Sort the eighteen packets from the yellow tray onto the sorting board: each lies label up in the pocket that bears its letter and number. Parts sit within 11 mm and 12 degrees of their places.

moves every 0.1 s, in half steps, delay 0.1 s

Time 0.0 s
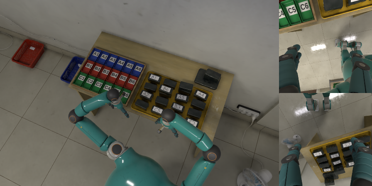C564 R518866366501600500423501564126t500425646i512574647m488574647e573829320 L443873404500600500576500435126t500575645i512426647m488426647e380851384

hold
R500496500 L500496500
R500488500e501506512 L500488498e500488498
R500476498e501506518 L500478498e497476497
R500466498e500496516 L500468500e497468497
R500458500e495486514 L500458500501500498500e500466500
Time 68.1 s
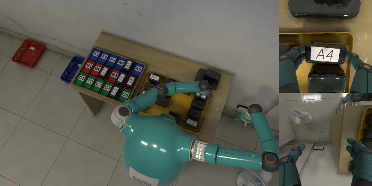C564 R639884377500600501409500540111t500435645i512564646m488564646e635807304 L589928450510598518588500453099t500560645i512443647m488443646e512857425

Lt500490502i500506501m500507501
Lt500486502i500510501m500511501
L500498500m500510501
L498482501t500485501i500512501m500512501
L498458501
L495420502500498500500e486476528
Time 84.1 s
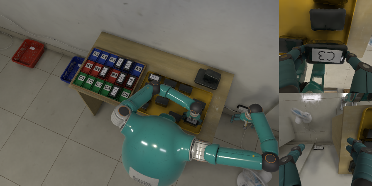C564 R639884377500600501409500540111t500435645i512564646m488564646e635807304 L564912396500600500590500457094t500557646i512446647m488446646e501859435

L392484548501542502500e408462569
L382492555500548500500e387466566
L377498557498552501500
L377498557499552503500
L376498555499552503500
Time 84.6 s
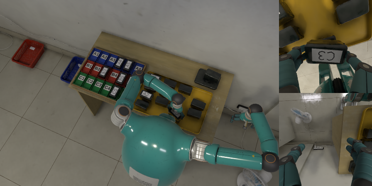C564 R639884377500600501409499540111t500435645i512564646m488564646e635807304 L535906409501600500565500424094t500557646i512446647m488446647e474851451

L378498555500552500500
L378498556500550500500
L378496556501550502500e344466480
L378496556501552502500e345456462
L380498556500552500500e351440446
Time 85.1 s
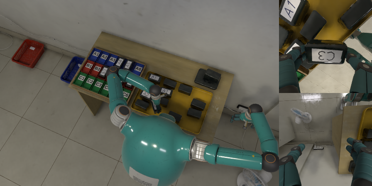C564 R639884377500600501409499540111t500435645i512564646m488564646e635807304 L500905425501600501521500402094t500557646i512446647m488446647e432843453

L381498557500552500500e362428430
L380498556500550500500e382424417
L390496553500546500500
L404498545501540502500
L433498532501530502500
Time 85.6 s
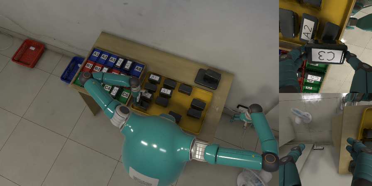C564 R639883377500600501409500540111t500435645i512564646m488564646e635807304 L467905440501600500474500403094t500557646i512446647m488446647e396824433

L457498521500520500500
L481498511
L493498503501502502500
hold
L502500499
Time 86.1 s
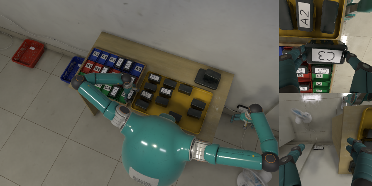C564 R639884377500600501409500540111t500435645i512564646m488564646e635807304 L456904445500600500459500409094t500557646i512446647m488446647e390817425

hold
B500502500
B500506500
B500510500
L498500501499500498500 B500514500
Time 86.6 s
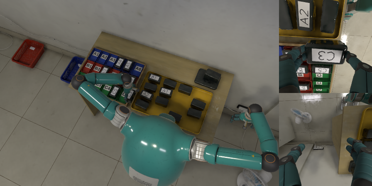C564 R639884378500600501409499540111t500435645i512564646m488564646e634807304 L456904445499600500459500409094t500557646i512446647m488446647e389818426

L498500501 B500517500
B501521500
B501524500
B500527500
B500530500
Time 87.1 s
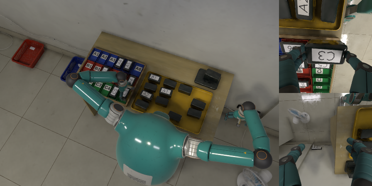C564 R629884382500600501409500540111t500435645i512564646m488564646e625807309 L446904449500600500459500409094t500557646i512446647m488446647e380818430

B500533500
B501535500
B501536500
B501536500
B500537500
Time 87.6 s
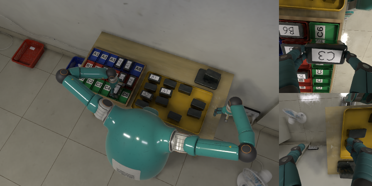C564 R612884390500600501409500540111t500435645i512564646m488564646e608807316 L430904457500600500459500409094t500557646i512446647m488446647e363818438

B500537500
B500537500
B501537500
B501536500
B501534500
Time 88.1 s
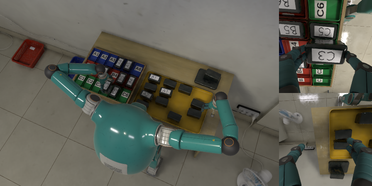C564 R594884398500600501409500540111t500435645i512564646m488564646e590807325 L411904465500600500459500409094t500557646i512446647m488446647e345818446

B500532500
B500530500
B500527500
B501524500
B501521500
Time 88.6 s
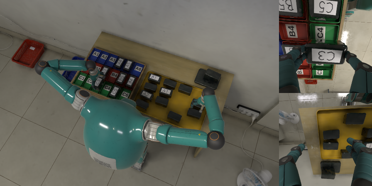C564 R578883406500600501409500540111t500435645i512564646m488564646e574807332 L395904473500600500459500409094t500557646i512446647m488446647e329818454

B500518500
B500514500
B500510500
B500506500
hold
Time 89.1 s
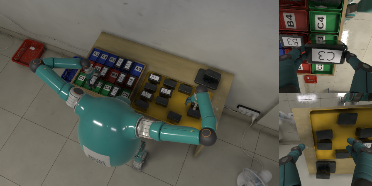C564 R569883409500600501409500540111t500435645i512564646m488564646e566807336 L387904477500600500459500409094t500557646i512446647m488446647e321818458

hold
L502500499
L504512505
L509530509
L509554509
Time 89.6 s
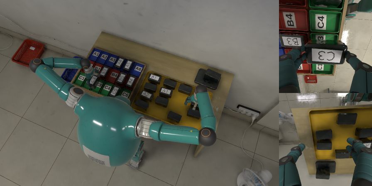C564 R569884410500600501409500540111t500435645i512564646m488564646e565807336 L387905477500600500459500409094t500557646i512446647m488446647e321818458

L505568506
L503562501
L502546499
L500526500
L500512500
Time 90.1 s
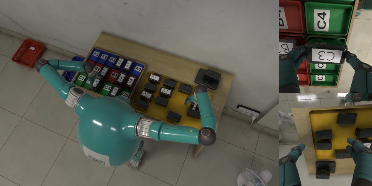C564 R569884410500600501409500540111t500435645i512564646m488564646e565807336 L388921478500600500459500409094t500557646i512446647m488446647e323829463

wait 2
Lt500490501i500508501m500509501
L500500500t500497500i500503500m500503500
Lt500501500i500499500m500499500
L500496500t500502500i500498500m500498500
L500480500t500503500i500497500m500497500
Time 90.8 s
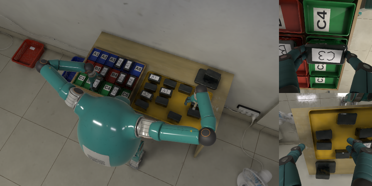C564 R569884410500600501409500540111t500435645i512564646m488564646e565808336 L388922478500600500459500409097t500558645i512444647m488445647e324830464

L504460498t500504500i500496500m500496500
L518442496500494500500t500506500i500493500m500493500
L541438493500486500500t500504500
L571458488500476500500
L599486482501468497500e567544562
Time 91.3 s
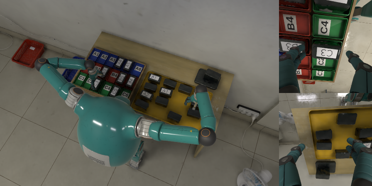C564 R569883410500600501409500540111t500435645i512564646m488564646e565807336 L395910477500600501466501406110t500565645i512437647m488438647e324826464

L617500478501462497500
L628502478501458497500
L632502476501456497500
L632502476502454495500
L632504476502454495500
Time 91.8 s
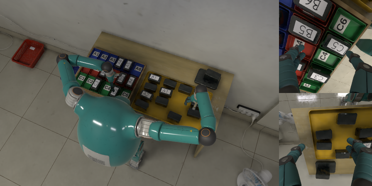C564 R569884410500600501409500540111t500435645i512564646m488564646e565808336 L429910472503600502504502400111t500565645i512437647m488437647e351842482

L634504475503456497500
L634504475503456497500
L634504475502456495500
L632504476502456495500
L631502474500456496500
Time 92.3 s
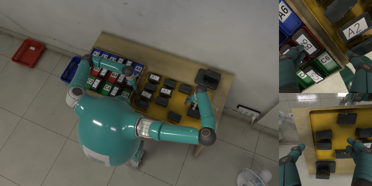C564 R569884410500600501409500540111t500435645i512564646m488564646e565808336 L466911465505600506545503411111t500565645i512437647m488437647e389853486

L633502474502456495500
L634504475502456495500
L634504475502456495500
L634502475501456493500
L624502478501460493500
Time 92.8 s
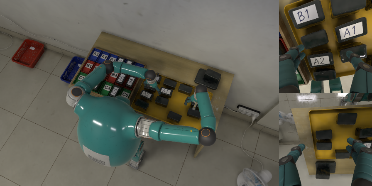C564 R569884410500600501409500540111t500435645i512564646m488564646e565808336 L502912459505599509578502437111t500565645i512437647m488437647e424854474

L606502481502466495500
L576502488503476497500
L547502492503486497500
L523500498500494496500
hold
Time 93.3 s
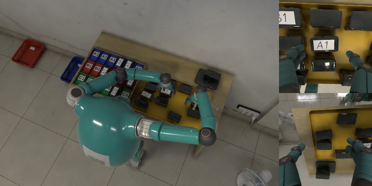C564 R569884410500600501409500540111t500435645i512564646m488564646e565808336 L524912455504599512591501458111t500565645i512437647m488437647e447850454

hold
hold
hold
L500510504500492500500
L500522509500486500500
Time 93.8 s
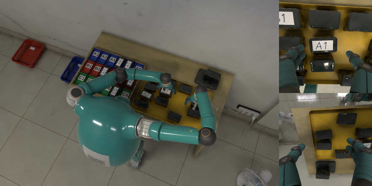C564 R569884410500600501409500540111t500435645i512564646m488564646e565807336 L524912455506599512591500459111t500565645i512437647m488437647e447850454

L499542513500488500500
L499554513500490500500
L502548510
L504532505
L501516502
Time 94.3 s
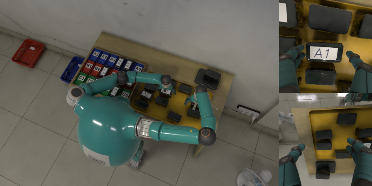C564 R569884410500600501409500540111t500435645i512564646m488564646e565807336 L524924458504599512594500467111t500565645i512437647m488437647e448854451

hold
hold
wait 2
L501502502t500491500i500508500m500508500
Lt500487500i500511500m500512500
Li500511500m500512500
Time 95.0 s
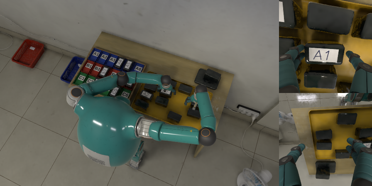C564 R569884410500600501409500540111t500435645i512564646m488564646e565807336 L524925458504599512594500467108t500563646i512438647m488438647e448855450

Lt500493500i500511500m500512500
Lt500503500i500501500m500501500
Lt500497502i500504501m500504501
Lt500489502i500506501m500507501
L500498500t500487502i500507501m500508501
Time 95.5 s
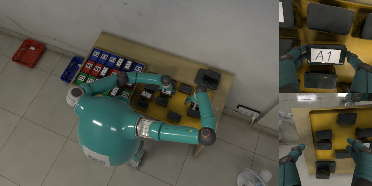C564 R569884410500600501409500540111t500435645i512564646m488564646e565807336 L524925458504599512594500467095t500558646i512446647m488446647e448855450

L500482500t500485500i500511500m500512500
L496458502501498502500
L488426508501496502500i500512500
L474404516500494500500e474470549
L448416532500486500500i500511500
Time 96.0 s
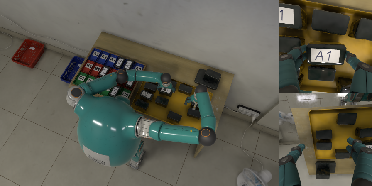C564 R569884410500600501409500540111t500435645i512564646m488564646e565807336 L523916459504599513595500468092t500556646i512447647m488447647e447851454

L423448549500478500500
L403478563498472501500
L391494570498468501500
L386502573499466503500
L388504572499468503500
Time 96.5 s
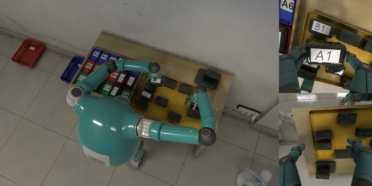C564 R569884410500600501409499540111t500435645i512564646m488564646e565808336 L502903473502599513599499490092t500556646i512447647m488447647e427850473

L389504571498468501500e398518541
L388502574500466500500e396516533
L388502574501466502500e398508526
L388502574501468502500e399500519
L388504572498468501500e402500511
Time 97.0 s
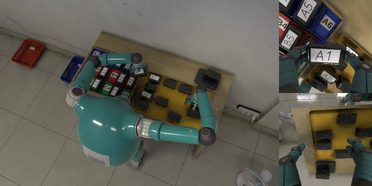C564 R569884410500600501409500540111t500435645i512564646m488564646e565807336 L470904493497599513598500522092t500556646i512447647m488447647e398854484

L390502573498468501500
L390502573500468500500
L388502574500466500500
L388502574500466500500
L388502574501468502500
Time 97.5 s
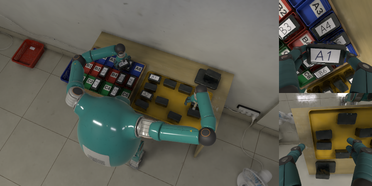C564 R569884410500600501409500540111t500435645i512564646m488564646e565807336 L438905513494599511586500551092t500556646i512447647m488447647e371853485

L388502574501468502500
L390502573500466500500
L387502576500466500500
L387502576500468500500
L393502574500468500500
